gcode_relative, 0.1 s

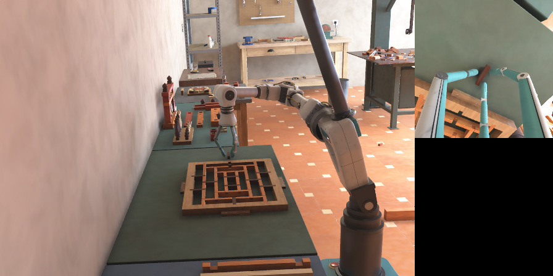R 503 -411 21, 0 0 -100, -100 0 0, 33, tips 0 -23 199, 19 12 199, -19 12 199. Base. Camera 555 1545 710, 2 -96 -29, -100 -1 -6

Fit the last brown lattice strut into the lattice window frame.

G91 G1 X0.0 Y0.0 Z0.0 A0.0 B0.0 C0.0 S22.2
M100 (thumb) 0.0 5.0 0.0
M100 (index) -5.0 -2.0 0.0
M100 (middle) 4.0 -3.0 0.0
